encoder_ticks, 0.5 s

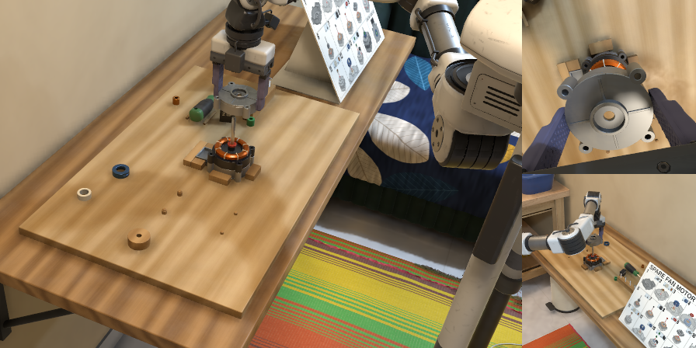R joints 51 108 -81 113 -71 91 -41, 672 61 187, 0 -1 -100, -97 -25 0, 79. Torso joints 619. Base. Camera -33 1008 898, 44 -66 -60, -79 -61 9
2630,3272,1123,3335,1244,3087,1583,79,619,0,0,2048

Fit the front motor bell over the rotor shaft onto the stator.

2615,3246,1080,3352,1204,3053,1603,69,619,0,0,2048
